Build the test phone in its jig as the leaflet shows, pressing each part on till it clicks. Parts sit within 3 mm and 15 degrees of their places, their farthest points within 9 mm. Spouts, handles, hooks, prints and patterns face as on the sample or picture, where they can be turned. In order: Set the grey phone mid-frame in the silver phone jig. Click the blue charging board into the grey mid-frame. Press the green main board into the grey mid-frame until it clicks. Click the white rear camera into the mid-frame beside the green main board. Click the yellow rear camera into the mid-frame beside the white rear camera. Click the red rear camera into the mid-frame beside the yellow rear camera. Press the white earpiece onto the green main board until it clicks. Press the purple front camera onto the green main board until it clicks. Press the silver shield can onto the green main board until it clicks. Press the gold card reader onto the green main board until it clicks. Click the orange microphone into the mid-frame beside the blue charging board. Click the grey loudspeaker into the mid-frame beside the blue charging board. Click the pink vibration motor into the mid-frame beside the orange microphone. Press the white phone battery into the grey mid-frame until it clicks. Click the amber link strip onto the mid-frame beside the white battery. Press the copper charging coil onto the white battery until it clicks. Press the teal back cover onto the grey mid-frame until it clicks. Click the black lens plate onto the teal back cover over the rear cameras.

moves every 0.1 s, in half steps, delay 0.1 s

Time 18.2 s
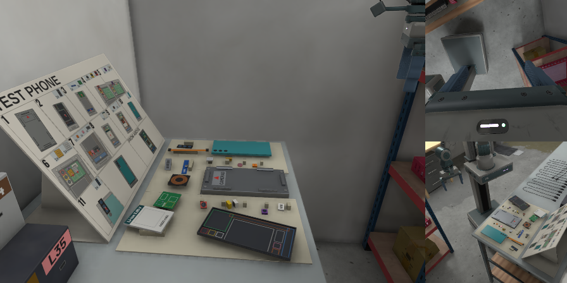C526 R607542410500600499541501591110e593432340

hold
R494500495
R483502488
R467504477
R452506466
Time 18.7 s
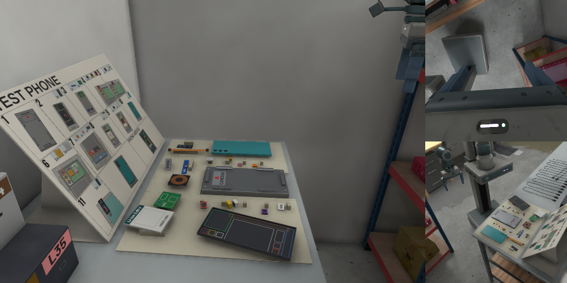C526 R605542408500600499541501591110e593432339

R435508454
R420510445500498500500
R413514438
R410518438
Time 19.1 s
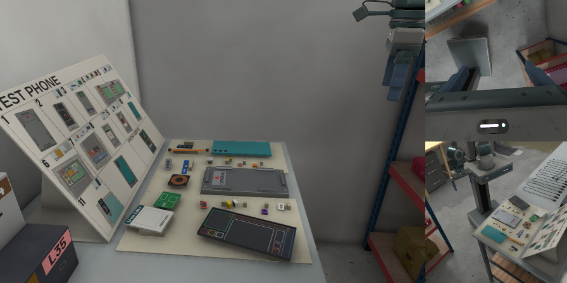C526 R592544399500600499540500591110e592429332

R412520437
R412520437500498503500
R410522438
R412526437
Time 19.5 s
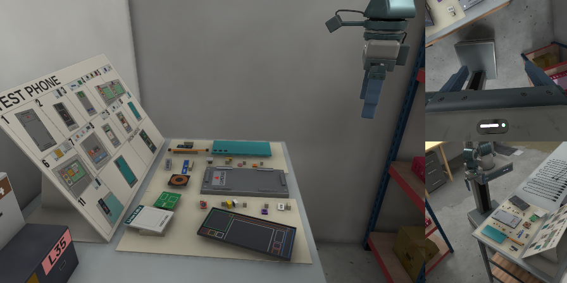C526 R574548386500600500540500592110e591428325

R411528439500498500500
R413530438e457510480
R414530440
R414534440
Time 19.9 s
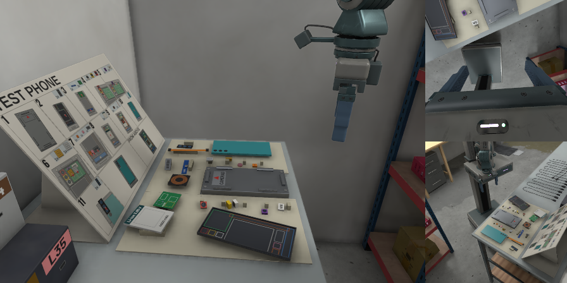C526 R557553374500600500539500592110e584429321

R414536440500498500500
R415536441
R414538440
R417540440
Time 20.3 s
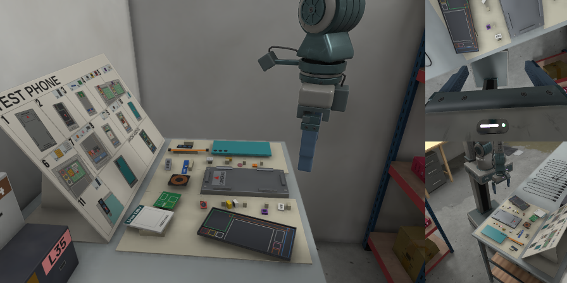C526 R540561362501600500538500592110e574433317

R418542442500498503500
R418544442
R424540447e444536472
R436536456500498500500
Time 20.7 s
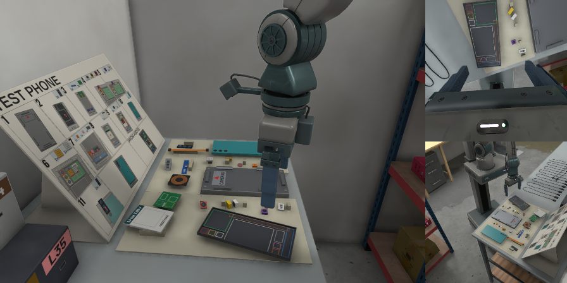C526 R524569350500600500537500593110e563439313

R453526468
R470518477
R483510488
hold
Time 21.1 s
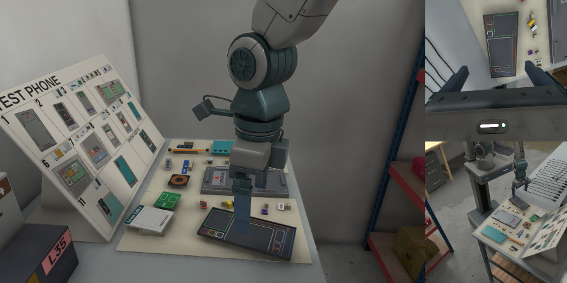C526 R515574344501600500537500593110e554444309

hold
hold
R500500500
R500500500500500500476
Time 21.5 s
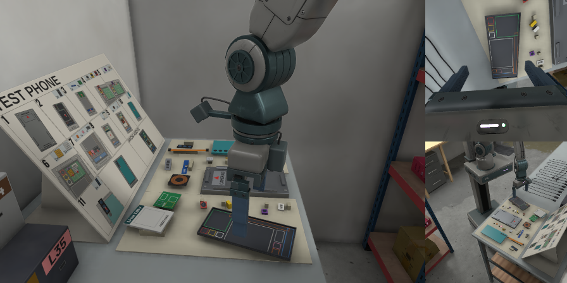C526 R515575343500600500537500593110e554445309

R500504503
R499508506
R500518510
R501526512
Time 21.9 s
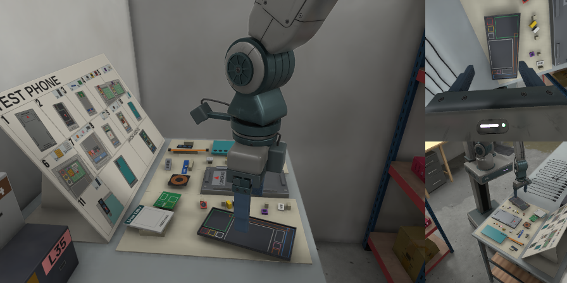C526 R514576344500600500537500593086e553445309

R502542519
R501556524
R501560524
R501552514
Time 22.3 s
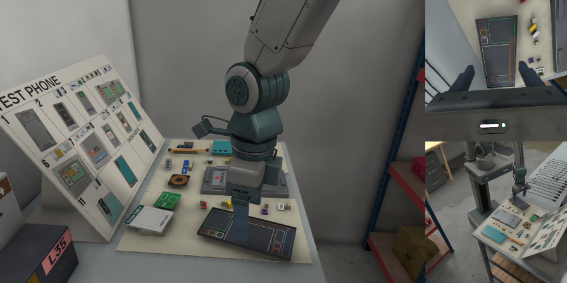C526 R515585348500600500537500593086e549450314

R500536507500502500500
R501522502
R500510500
hold
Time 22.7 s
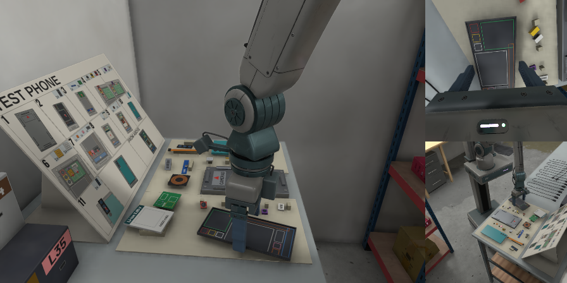C526 R515592349501600500538500593086e544456318

R500500500
R500500500500500500479
hold
hold
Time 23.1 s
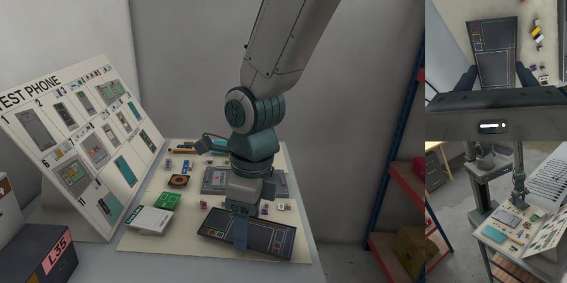C526 R515592349500600500538500593075e544456318

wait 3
R500486500
R501474504500498500500
R502468519500494500500
R505472539500492500500
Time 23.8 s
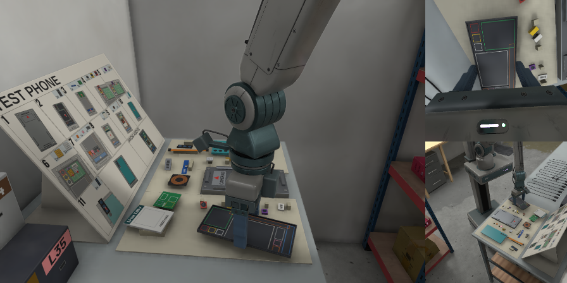C526 R515589349500600500537500593075e545454318

R505478566500486500500
R507482582500482500500
R508488590500480500500
R508494590500480500500e504512552
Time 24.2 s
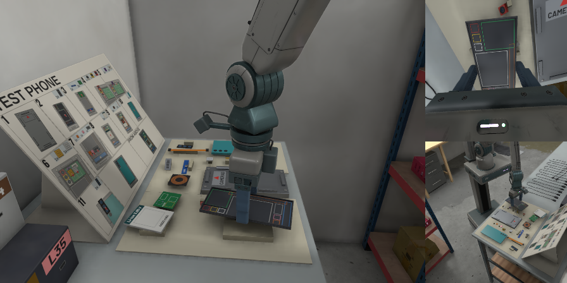C526 R516585361500600500529500596075e548453324

R508502590500480500500e501520554
R508510587500480500500
R506512571501484502500
R505512549501488502500
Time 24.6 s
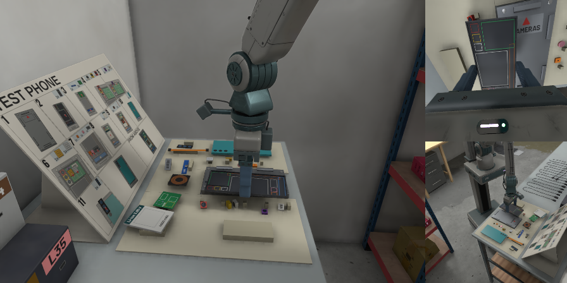C526 R517585378500600499515500599075e549456335

R501506524
hold
hold
hold
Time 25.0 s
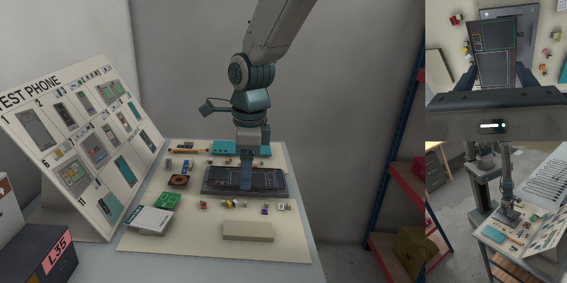C526 R517586385500600500510500600075e549459340

hold
R503504518
R505510536
R507512542
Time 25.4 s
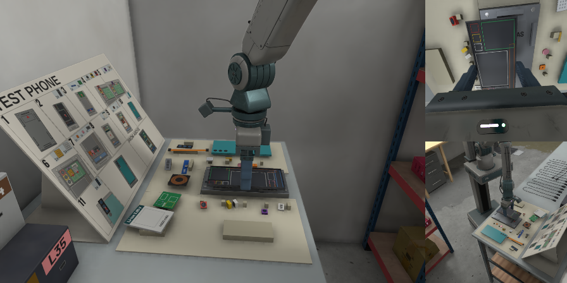C526 R517587386500600500510500600075e549459341

R504510532
R502510516
R499514506
R500516500
